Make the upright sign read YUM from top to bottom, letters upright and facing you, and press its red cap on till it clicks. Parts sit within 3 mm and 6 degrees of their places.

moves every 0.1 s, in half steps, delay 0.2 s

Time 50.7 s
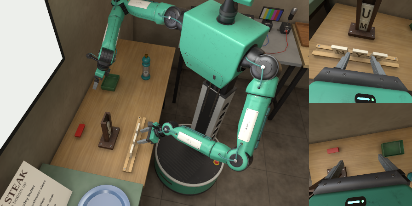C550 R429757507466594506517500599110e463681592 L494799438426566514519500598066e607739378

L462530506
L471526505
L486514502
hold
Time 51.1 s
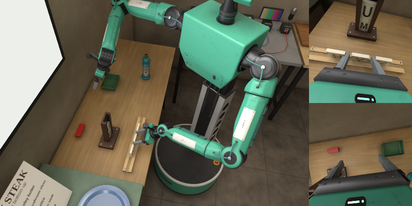C550 R429757507466594506517500599110e463681592 L487805439426566514519500598066e601740382

hold
L503498500
L502498501500500500478
hold
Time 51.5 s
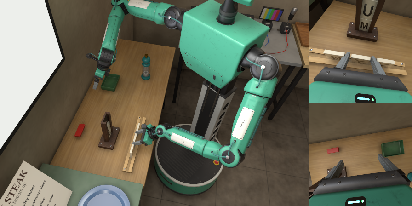C550 R429757507466594506517500599110e463681592 L486806439426566514519500598066e600741383

hold
hold
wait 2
L503476500
L501452498
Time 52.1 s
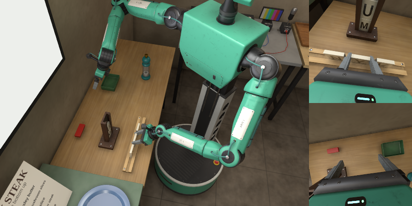C550 R429757507466594506517500599110e463681592 L486805439426566514519500598055e600741383

L494432501
L488418503
L471408505e460466480
L458408508e448466488
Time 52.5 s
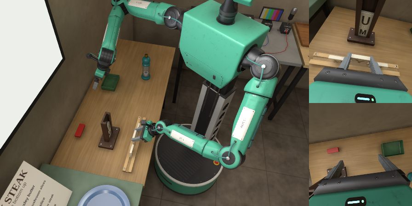C550 R429757507466594506517500599110e463681592 L484792440426566514519500598055e597735377

L449406511
L449406511
L449406511
L449410511
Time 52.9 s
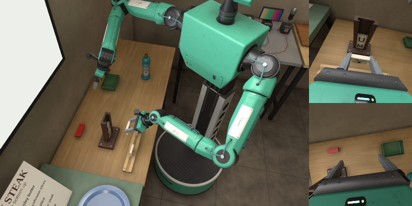C550 R429757507466594506517500599110e463681592 L474773442426566514519500598055e585727375

L446412512e438458505
L442418511
L437448513
L435478513
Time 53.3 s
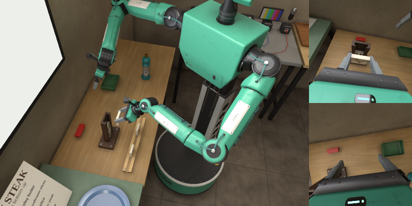C550 R429757507466594506517500599110e463681592 L461755444426566514519500598055e572717375

L444498510
L460502507
L475502506
L485500503
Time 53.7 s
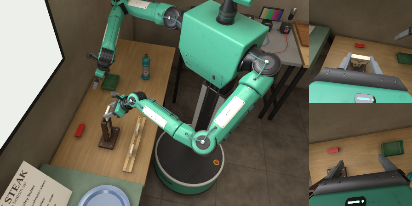C550 R429757507466594506517500599110e463681592 L448753446426566514519500598055e562714381

L493500502
L497500500
hold
hold
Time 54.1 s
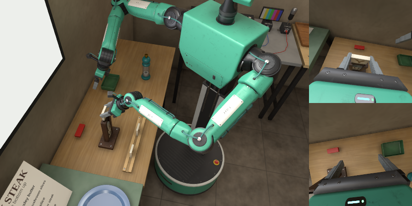C550 R429757507466594506517500599110e463681592 L446753447426566514519500598055e560713383

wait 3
L507500500
L510504500
L510508500500500503500
L508512499
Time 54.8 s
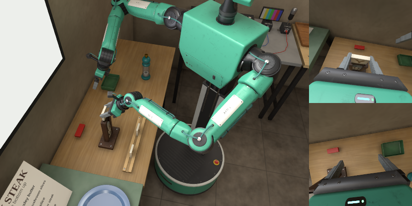C550 R429757507466594506517500599110e463681592 L446754447426566514519500598055e561714383

L506520499
L503526500
L503534500
L504532501
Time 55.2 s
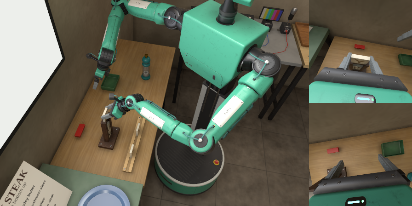C550 R429757507466594506517500599110e463681593 L447758447425565514519500598055e562716384

L504520501
Le501508508
hold
hold
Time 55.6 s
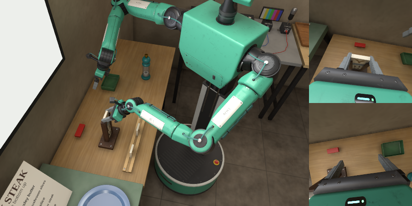C550 R429757507466594506517500599110e463681592 L447763447425565514519500598055e563719385

R493510482 L503498500500500500540
R484524462 L508496499500500500540
R474538445 L529490495500500500540
R467544435500500503500 L553484483500500500530
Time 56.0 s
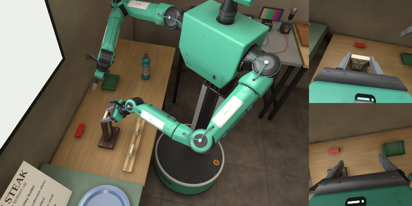C550 R426761502466594506517500599110e461687589 L448763447425565514519500598091e564719385

R467548432 L564480456
R468548430500498503500 L565478429
R467546432 L555480411e564478433
R463548429499500504500 L548482404
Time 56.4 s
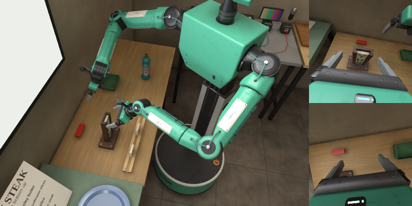C550 R419770489466594506516500599110e459703575 L459759438425565514518500598110e574718374

R464548432499500504500 L542482399
R464548432 L540482398
R465546431500498503500 L542484399
R467550432 L545484398e565456451
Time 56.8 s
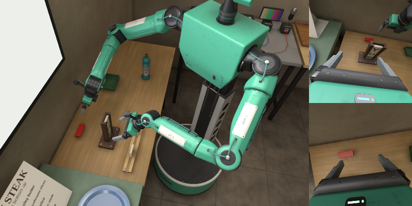C550 R410783472464593506516500599110e458714559 L469756414425565514519500598110e588710360

R472556438499500504500 L544484400e563456457
R480564444 L542484402
R489560459 L535486418
R495548474499498504500 L529490436
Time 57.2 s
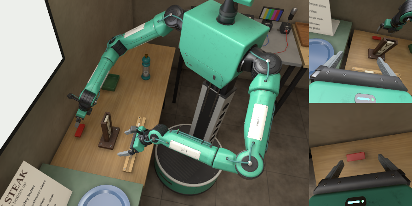C550 R404796459463593506516500599110e459722541 L478752392425565514519500598110e602700350

R498532486 L519492459
R500516493 L511494478
R500504497 L506498492
hold
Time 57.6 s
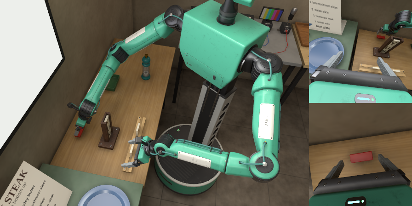C550 R403802456461592506515500599110e461725535 L481751385425565514519500598110e608694347

hold
R502498501
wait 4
L502498504
hold
hold
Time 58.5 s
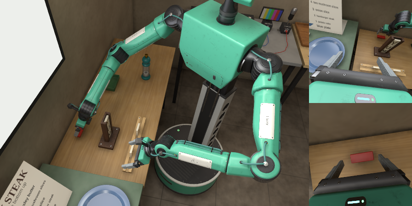C550 R403802455461592506515500599110e461725535 L482751384425565514519500598110e608694347

hold
R495518504
R490538507500502500500
R492542507 L502498501
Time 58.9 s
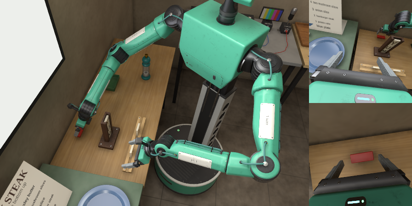C550 R403804456461592506515500599110e461725534 L482751384425565514519500598110e608694347

R498534503500500500500
R502532501
R502530501
R504518501
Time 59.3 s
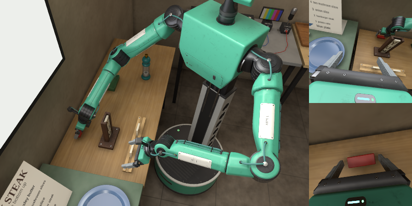C550 R401813456462592506516500599110e463728530 L481751384425565514519500598110e608694347

hold
R502498501
hold
R502498501500500500465
hold
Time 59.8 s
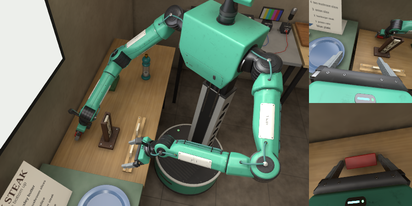C550 R401816456462592506516500599110e464729529 L481751384425565514519500598110e608694347

hold
hold
hold
hold
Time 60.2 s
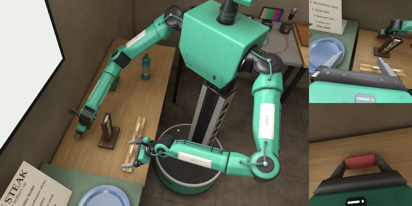C550 R401816456462592506516500599089e464729529 L481751384425565514519500598110e608694347

R504468501
R506438499
R506410499
R511396498
R521390496
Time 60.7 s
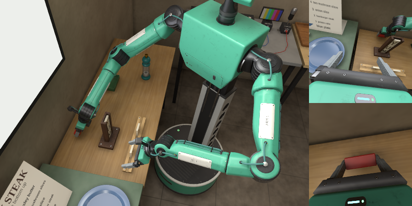C550 R402804456461592506516500599089e461725534 L481751384425565514519500598110e608694347

R533394493
R546396490500502500500
R555402487
R561402486
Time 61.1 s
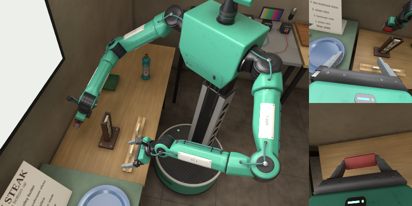C550 R410779455461592506516500599089e457719541 L481751384425565514519500598110e608694347

R564406486501502498500
R575418484
R587432481500502500500e485478481
R597458478e475464476
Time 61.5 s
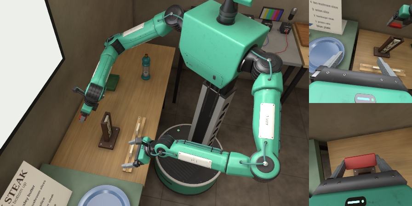C550 R422763452462592506517500599089e455716541 L481751384425565514519500598110e608694347

R604480479500502500500e474462468
R597498481501502498500e481472463
R585504484501502498500e486476462
R567506488e490480467
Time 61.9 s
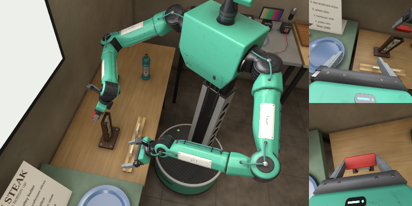C550 R443757448461592507518500598089e450709536 L481751384425565514519500598110e608695347

R552504492e495492474
R535502494e497498480
R522500497e497494485
R513498500e496488489
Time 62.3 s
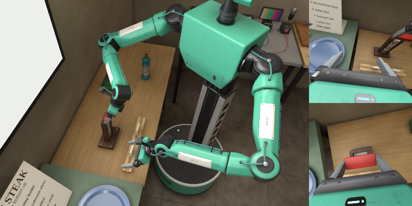C550 R454759446462592507519500598089e449707531 L482751384425565514519500598110e608695347

R507498500e494488491
Re496492495
R503498500
hold
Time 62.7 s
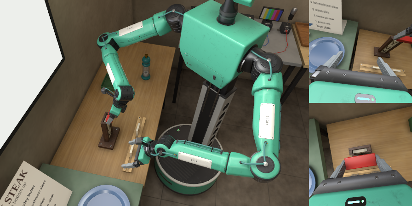C550 R456759445462592508519500598089e448705530 L481751384425565514519500598110e608694347

hold
hold
R486504505
R474508508
R467512510
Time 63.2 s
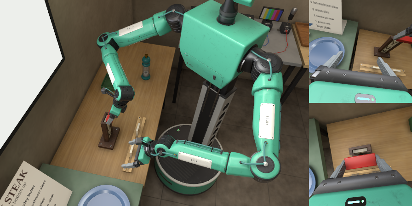C550 R455759445462592507519500598089e448704530 L481751384425565514519500598110e608694347

R467514510
R475514506
R488512503
R499514502
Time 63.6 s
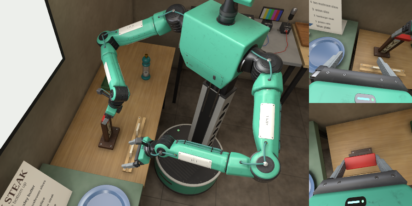C550 R448762447462592508519500598089e448704533 L481751384425565514519500598110e608694347

R502514501
R502514501
R502516501
R503518500
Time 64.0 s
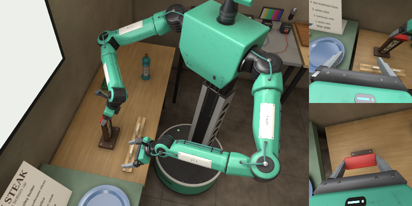C550 R447765447462592508519500598089e448705534 L482751384425565514519500598110e608694347

R502524501
R503524500
hold
hold
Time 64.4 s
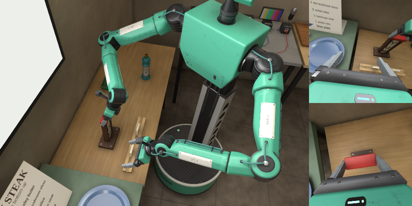C550 R447766447461592508519500598089e449705533 L482751385425565514519500598110e608694347

hold
hold
R503516500
R503508500
R503500500
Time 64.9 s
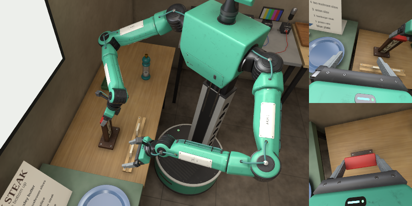C550 R447766447461592508519500598089e449705533 L482751385425565514519500598110e608694347

R503492500
R503490500
hold
hold
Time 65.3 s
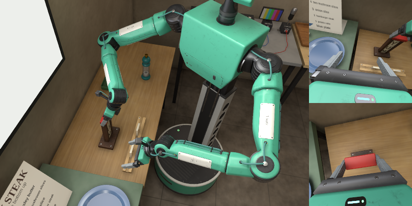C550 R447766447461592508519500598089e448705534 L481751384425565514519500598110e608694347

hold
R503490500498500499521
hold
hold
R503500502501500498500
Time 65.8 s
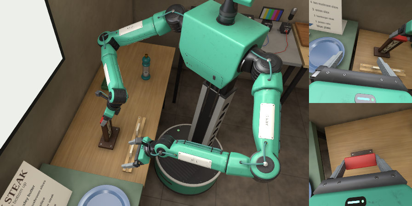C550 R447765447461592507519500598101e448705534 L481751384425565514519500598110e608694347

R504498501
R514478498502500504500
R528456496503500510500
R552444492502500514500e490478460
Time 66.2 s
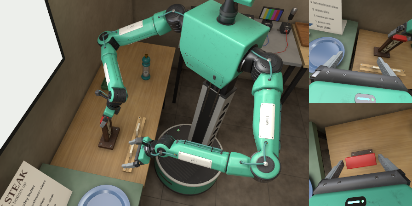C550 R447764447461592508519500598110e448705533 L481751384425565514519500598110e608694347

R568444487502500517500e483458439
R567454488502498514500e485452433
R557466491502498511500e488452440
R538482496502500507500e494464452
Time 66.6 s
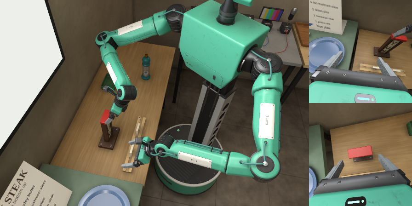C550 R459753445452587508518501598110e445697522 L482751385425565514519500598110e608694347

R521490499e497478470
Re499490484
R503496502500500500500
R502498501
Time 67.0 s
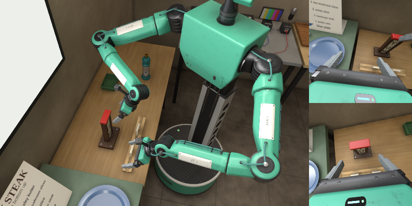C550 R466750444448585509518500598110e444692516 L482751384425565514519500598110e608694347

hold
hold
hold
hold
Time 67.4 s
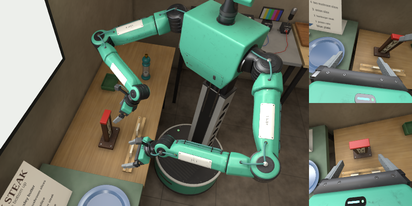C550 R466750443448585509518500598110e444692516 L481751384425565514519500598110e608694347

hold
hold
hold
hold
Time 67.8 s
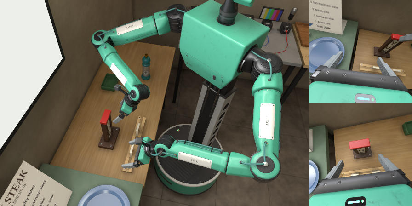C550 R466750443448585509518500598110e444692516 L482751384425565514519500598110e608694347

hold
hold
hold
hold
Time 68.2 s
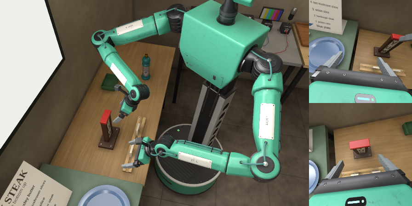C550 R466750443448585509518500598110e444692516 L482751384425565514519500598110e608694347

done
